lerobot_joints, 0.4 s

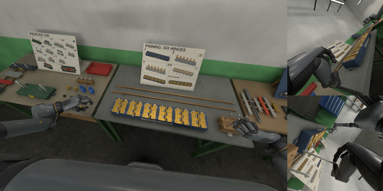R joints -27 48 8 77 -27 85 -17, 395 -433 171, 93 37 -7, -35 92 17, 0, tips 17 35 107, 25 54 109, 6 45 64, -14 42 56. L joints 12 89 -70 91 28 57 27, 439 369 95, 37 -52 -77, -45 63 -64, 15, tips 17 -24 108, 26 -68 109, 6 -44 75, -13 -40 67. Torso joints 781. Base. Head 6 54. Camera 123 7 676, 59 6 -81, 10 -99 0
{"right_j1.pos": -27.1, "right_j2.pos": 48.4, "right_j3.pos": 7.6, "right_j4.pos": 77.3, "right_j5.pos": -27.4, "right_j6.pos": 85.4, "right_j7.pos": -17.4, "right_grip.pos": 0, "right_thumb_x.pos": 17.1, "right_thumb_y.pos": 34.8, "right_thumb_z.pos": 107.1, "right_index_x.pos": 24.6, "right_index_y.pos": 54.0, "right_index_z.pos": 108.9, "right_middle_x.pos": 5.6, "right_middle_y.pos": 44.8, "right_middle_z.pos": 64.2, "right_ring_x.pos": -13.5, "right_ring_y.pos": 42.4, "right_ring_z.pos": 56.3, "left_j1.pos": 11.7, "left_j2.pos": 88.7, "left_j3.pos": -70.1, "left_j4.pos": 90.9, "left_j5.pos": 28.5, "left_j6.pos": 57.2, "left_j7.pos": 26.8, "left_grip.pos": 16, "left_thumb_x.pos": 16.9, "left_thumb_y.pos": -24.4, "left_thumb_z.pos": 107.8, "left_index_x.pos": 25.9, "left_index_y.pos": -68.0, "left_index_z.pos": 109.3, "left_middle_x.pos": 5.6, "left_middle_y.pos": -43.9, "left_middle_z.pos": 74.6, "left_ring_x.pos": -13.1, "left_ring_y.pos": -40.2, "left_ring_z.pos": 66.5, "t1.pos": 780.8, "forward.pos": 0.0, "left.pos": 0.0, "turn_left.pos": 0.0, "pan.pos": 5.7, "tilt.pos": 53.9}

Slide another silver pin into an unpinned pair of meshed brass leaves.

{"right_j1.pos": -33.6, "right_j2.pos": 47.8, "right_j3.pos": 8.1, "right_j4.pos": 88.1, "right_j5.pos": -36.0, "right_j6.pos": 85.3, "right_j7.pos": -27.4, "right_grip.pos": 0, "right_thumb_x.pos": 18.2, "right_thumb_y.pos": 41.3, "right_thumb_z.pos": 104.4, "right_index_x.pos": 24.6, "right_index_y.pos": 47.0, "right_index_z.pos": 104.7, "right_middle_x.pos": 5.6, "right_middle_y.pos": 44.8, "right_middle_z.pos": 64.1, "right_ring_x.pos": -13.4, "right_ring_y.pos": 42.5, "right_ring_z.pos": 56.2, "left_j1.pos": 11.7, "left_j2.pos": 88.7, "left_j3.pos": -70.1, "left_j4.pos": 91.0, "left_j5.pos": 28.5, "left_j6.pos": 57.2, "left_j7.pos": 26.8, "left_grip.pos": 16, "left_thumb_x.pos": 16.9, "left_thumb_y.pos": -23.7, "left_thumb_z.pos": 108.6, "left_index_x.pos": 25.8, "left_index_y.pos": -68.1, "left_index_z.pos": 109.3, "left_middle_x.pos": 5.6, "left_middle_y.pos": -44.3, "left_middle_z.pos": 74.3, "left_ring_x.pos": -13.3, "left_ring_y.pos": -40.2, "left_ring_z.pos": 66.6, "t1.pos": 780.8, "forward.pos": 0.1, "left.pos": 0.0, "turn_left.pos": 0.0, "pan.pos": 5.9, "tilt.pos": 53.9}
